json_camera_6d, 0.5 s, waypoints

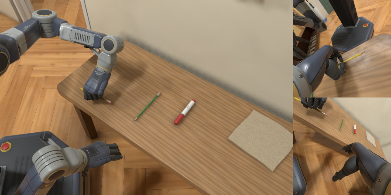R -155 211 822, 2 60 80, 73 -56 40, 96, tips 15 -12 123, 21 106 124, 4 106 125, -13 107 122, -28 104 102. L -208 -5 1013, -6 56 83, 55 -67 49, 0, tips 17 -38 106, 19 -54 108, 6 -45 65, -10 -42 57, -22 -41 52. Camera 831, -2 -60 -80
{"right": {"position": [-0.155, 0.211, 0.822], "rotation": [-0.684, -0.578, 0.445, 0.730, -0.556, 0.398], "gripper": 0.096, "thumb": [0.015, -0.012, 0.123], "index": [0.021, 0.106, 0.124], "middle": [0.004, 0.106, 0.125], "ring": [-0.013, 0.107, 0.122], "little": [-0.028, 0.104, 0.102]}, "left": {"position": [-0.208, -0.005, 1.013], "rotation": [-0.831, -0.488, 0.268, 0.553, -0.672, 0.492], "gripper": 0.000, "thumb": [0.017, -0.038, 0.106], "index": [0.019, -0.054, 0.108], "middle": [0.006, -0.045, 0.065], "ring": [-0.010, -0.042, 0.057], "little": [-0.022, -0.041, 0.052]}}

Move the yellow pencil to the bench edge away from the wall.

{"right": {"position": [-0.155, 0.210, 0.822], "rotation": [-0.680, -0.582, 0.446, 0.733, -0.552, 0.397], "gripper": 0.096, "thumb": [0.015, -0.012, 0.123], "index": [0.021, 0.106, 0.124], "middle": [0.004, 0.106, 0.125], "ring": [-0.013, 0.107, 0.122], "little": [-0.028, 0.104, 0.102]}, "left": {"position": [-0.211, 0.021, 1.035], "rotation": [-0.813, -0.504, 0.291, 0.580, -0.655, 0.484], "gripper": 0.000, "thumb": [0.017, -0.041, 0.105], "index": [0.020, -0.050, 0.106], "middle": [0.006, -0.045, 0.065], "ring": [-0.011, -0.042, 0.057], "little": [-0.021, -0.041, 0.052]}}
